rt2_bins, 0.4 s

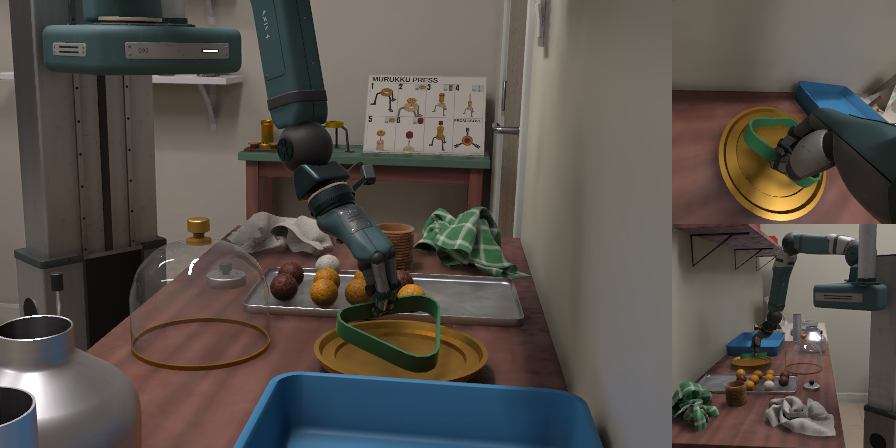R 649 17 77, 6 22 -97, 95 -30 0, 0, tips 16 39 124, 21 53 125, 5 52 126. Camera 1352 -769 419, -69 69 -22, 70 71 1

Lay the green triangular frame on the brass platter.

0 128 128 126 128 128 128 255 128 128 128 128 128 128 128 128 128
